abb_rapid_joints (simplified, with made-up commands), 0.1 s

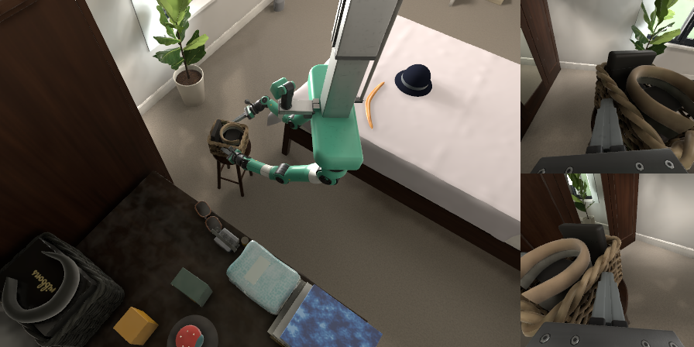R joints 43 20 71 -119 67 -61, 475 -376 607, 84 31 -44, 23 -94 -24, 0. L joints -30 38 39 -132 19 -37, 526 -174 604, 63 -65 -43, -61 -76 25, 0. Torso joints 20. Base. Camera 302 904 2243, 0 -49 -87, -100 -1 1
T_ROB_R: MoveAbsJ [43.0,20.1,71.1,-119.2,66.9,-60.9], v10, fine, tool0;
T_ROB_R: g_MoveTo 0.0;
T_ROB_L: MoveAbsJ [-30.1,37.6,39.2,-132.5,19.3,-36.8], v10, fine, tool0;
T_ROB_L: g_MoveTo 0.0;
Set_torso [20.3];
Set_base [0.0,0.0,0.0];

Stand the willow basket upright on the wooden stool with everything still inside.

T_ROB_R: MoveAbsJ [42.3,20.8,67.8,-117.5,66.4,-63.2], v150, fine, tool0;
T_ROB_L: MoveAbsJ [-30.6,39.8,33.4,-121.0,17.5,-48.4], v500, fine, tool0;
